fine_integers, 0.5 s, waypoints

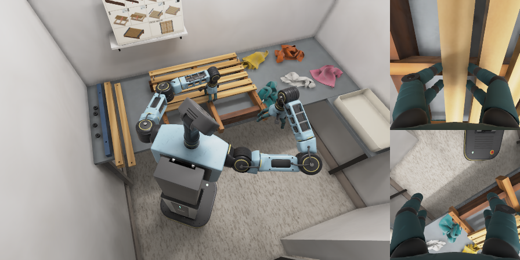R 363 -350 315, 0 0 -100, 0 100 0, 112, tips 19 -66 131, 19 66 131, -19 66 131, -19 -66 131. L 546 27 134, -1 1 -100, 81 59 0, 39, tips 18 27 131, 19 -27 131, -19 -27 131, -19 27 131. Base. Camera -299 -115 1245, 45 13 -88, 30 -95 2
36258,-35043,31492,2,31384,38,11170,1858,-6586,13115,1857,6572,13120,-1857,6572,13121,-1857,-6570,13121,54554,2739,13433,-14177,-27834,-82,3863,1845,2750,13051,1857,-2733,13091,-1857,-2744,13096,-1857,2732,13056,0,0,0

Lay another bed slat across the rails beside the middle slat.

36238,-35032,31501,2,31392,26,11170,1858,-6583,13117,1857,6567,13123,-1857,6567,13122,-1857,-6567,13123,54590,2697,12371,-14182,-27841,-79,2339,1845,818,12527,1857,450,11791,-1857,348,11802,-1857,-306,11804,-3,3,0
